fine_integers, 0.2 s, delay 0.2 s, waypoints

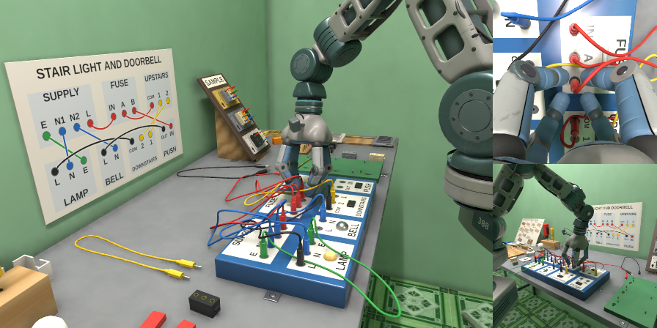R 403 -272 73, 14 21 -97, 19 -97 -18, 27, tips 0 -23 158, 23 0 157, 0 23 158, -23 0 157. Base. Camera 651 449 396, -16 -93 -33, -98 18 -5
40287,-27212,7324,-29234,-2554,-2359,2694,0,-2294,15756,2284,0,15709,0,2300,15762,-2283,0,15745,0,0,0

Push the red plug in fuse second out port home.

40556,-26880,7482,-31276,-2783,60,0,0,611,14002,-1739,0,12950,0,-1806,12897,1879,0,12884,9,-1,9
